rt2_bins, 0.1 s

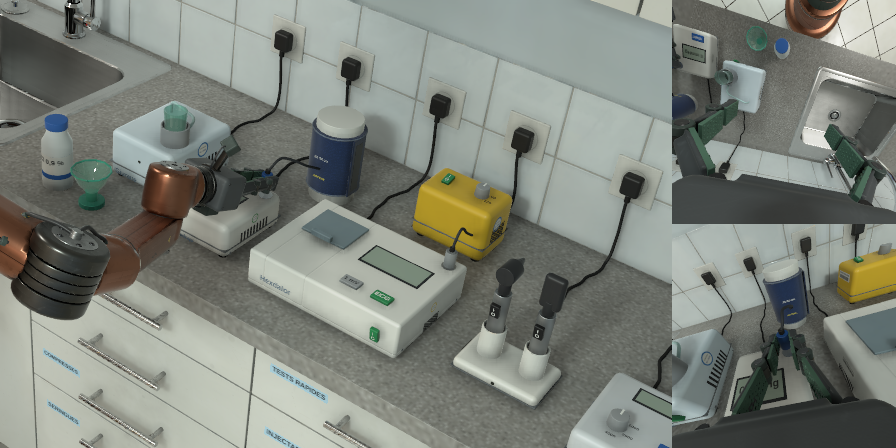R 651 -514 108, 93 0 -36, -1 -100 -1, 18. L 640 -108 381, 0 0 -100, 0 100 0, 138. Camera -728 -1484 1160, 72 42 -56, 57 -82 12

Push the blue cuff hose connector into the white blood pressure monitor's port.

0 128 128 128 128 128 128 254 128 128 128 128 128 128 0
